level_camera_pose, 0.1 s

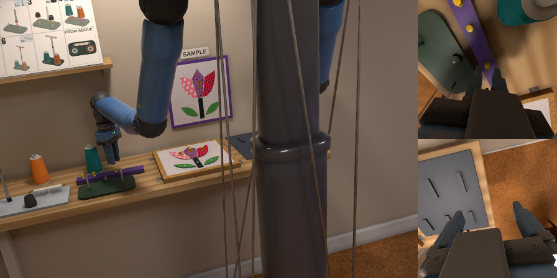R 338 473 1612, 0 100 0, 96 0 26, 94. L -414 545 1346, 0 100 0, 32 0 95, 22. Base. Camera 614, -4 35 94, 99 10 0
R585618653500600500596500526094 L397636587500600500532500595022 B500500500

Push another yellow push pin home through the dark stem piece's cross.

R584618653 L396640587
